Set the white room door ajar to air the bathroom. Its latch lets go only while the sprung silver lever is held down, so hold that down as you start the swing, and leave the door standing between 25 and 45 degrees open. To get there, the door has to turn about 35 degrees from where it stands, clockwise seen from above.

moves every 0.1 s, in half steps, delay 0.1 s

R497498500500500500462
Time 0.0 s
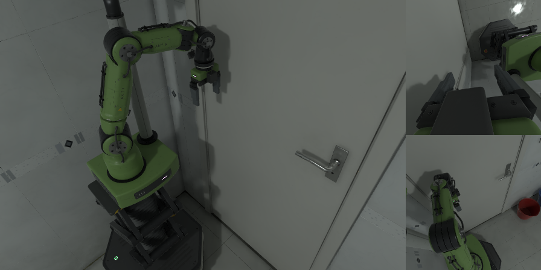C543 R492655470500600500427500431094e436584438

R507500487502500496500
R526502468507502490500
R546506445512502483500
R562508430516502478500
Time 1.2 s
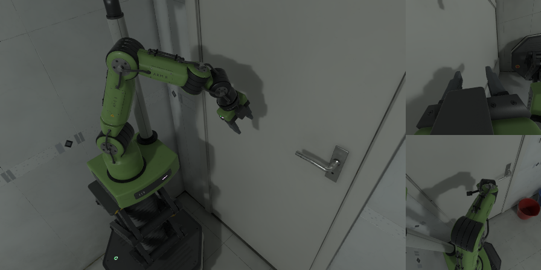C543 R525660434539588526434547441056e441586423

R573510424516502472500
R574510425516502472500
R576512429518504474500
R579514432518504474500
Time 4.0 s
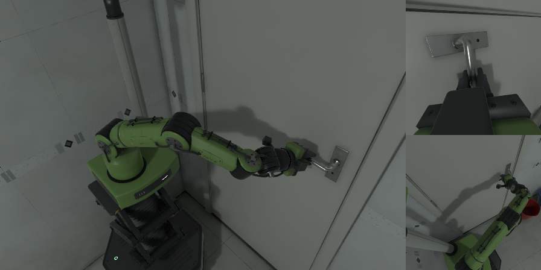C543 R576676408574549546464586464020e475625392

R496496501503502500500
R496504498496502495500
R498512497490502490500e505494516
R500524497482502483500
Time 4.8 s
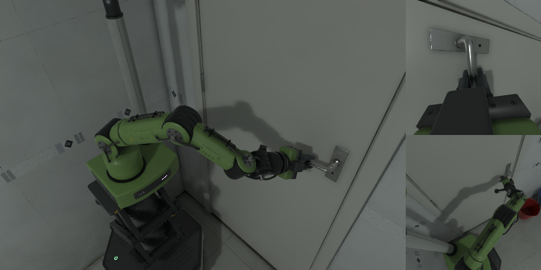C543 R577680408583541537483583447019e476623396

R514542479476504478500
R517542477477504480500
R520542474478504481500
R522538473482504486500
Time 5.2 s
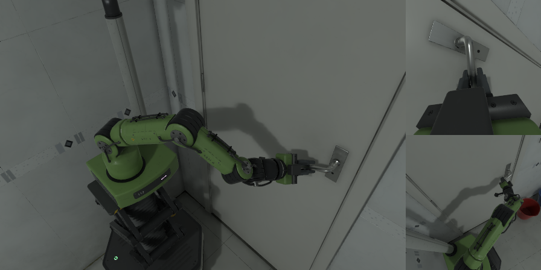C543 R579684406590531530498573431019e479627397

R518534471487506490500
R498528461494508499500
R473524448502512506500
R440522428506516511500
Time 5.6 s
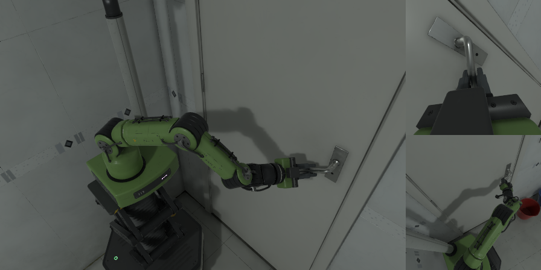C543 R579686403593525526503565424019e481631397

R414522415507518515500
R401518417513520520500
R399512431521520524500
R406506446528518524500e453450485
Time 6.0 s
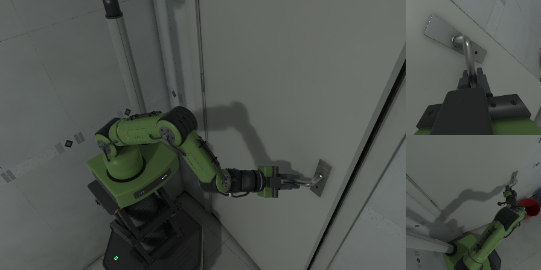C543 R561687391593532517490568427019e473622392

R409502457534516524500
R412498464537516525500
R414496470538514526500
R415494475540512525500
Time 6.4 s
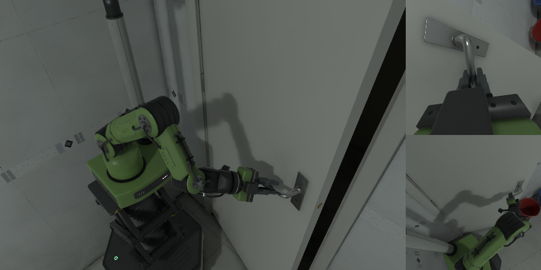C543 R542683385590541515474578443018e463610390

R416492479538510524500
R414490480539512521500
R411486483539512518500
R404484483539512515500
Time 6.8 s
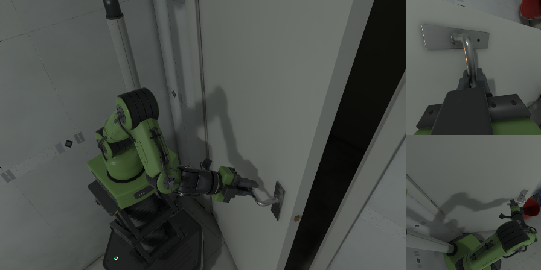C543 R525679382586548519460585466018e451602389

R399484484538512514500
R405490488530512510500
R416496489520512507500
R438502495512508503500
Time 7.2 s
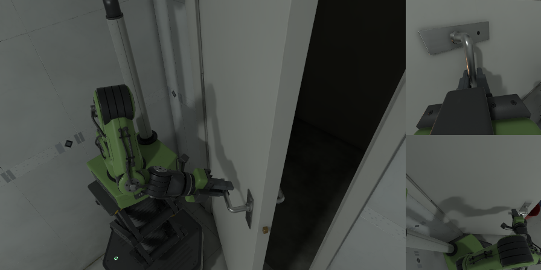C543 R506675379584549521452587487018e439597387

R460502498510506503500
R482502499
hold
hold
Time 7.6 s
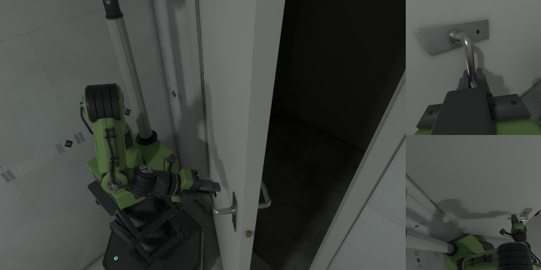C543 R498675379585550519451587490018e433595386

R500502500508500501520
hold
hold
hold
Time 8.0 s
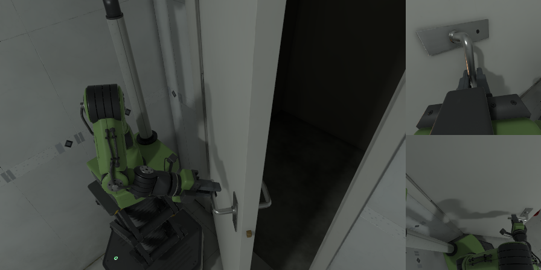C543 R499675379584550520451587490018e433595386

hold
R497498500
R493496500500500500518
R480486497500500500500
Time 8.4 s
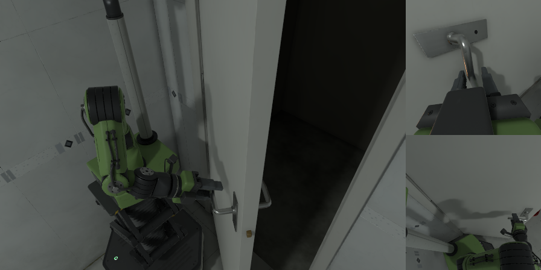C543 R499676378584550521451587493045e434596385

R461476492
R442464487
R427456483
R420452481
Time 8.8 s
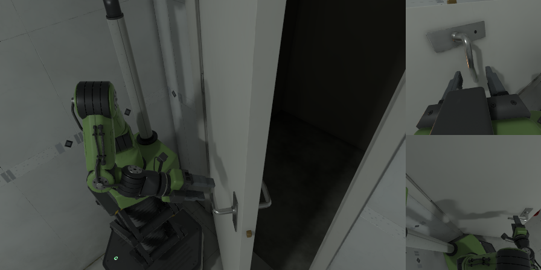C543 R490670376584550521451587493056e428593387

R421452483e436480522
R433460486e441484518
R449470489e455490514
R471484495
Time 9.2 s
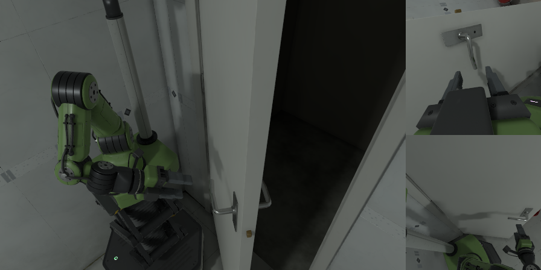C543 R475662373584550521451587493056e416589392

hold
hold
R501498502
hold
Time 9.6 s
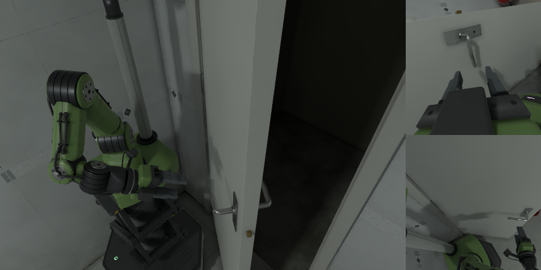C543 R473661372584550521451587493056e413588392

hold
hold
hold
hold
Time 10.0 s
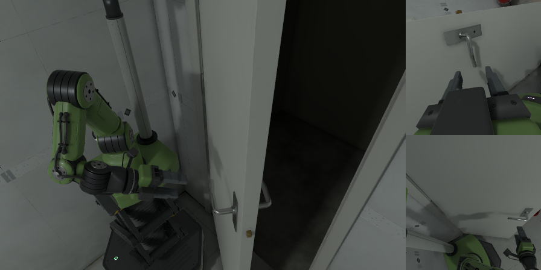C543 R473661372584550521451587493056e414588392

hold
hold
hold
hold
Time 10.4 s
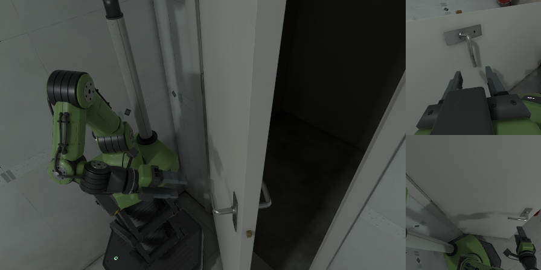C543 R473661372584550521451587493056e414588392

done
